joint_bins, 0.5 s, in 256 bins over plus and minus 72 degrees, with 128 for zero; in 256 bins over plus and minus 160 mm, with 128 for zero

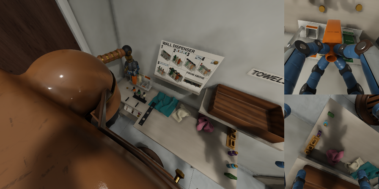R joints 83 74 -70 127 88 -115 -49, 487 -454 468, 0 0 -100, 0 100 0, 195, tips 0 -110 179, 109 0 179, 0 109 179, -109 0 179. L joints 93 73 -93 99 70 -79 -17, 574 670 269, 20 2 -98, -90 41 -17, 18, tips 0 19 177, 19 0 177, 0 -19 177, -18 1 177. Torso joints 510. Base. Head 45 53. Camera 86 53 946, 42 42 -80, 71 -70 0

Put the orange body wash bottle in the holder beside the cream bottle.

128 128 128 128 128 128 128 255 128 128 128 128 128 128 128 128 128 128 128 128 110 128 129 119 130 128 125 4 128 128 128 127 128 127 128 128 128 128 127 128 128 128 128 128 128 128
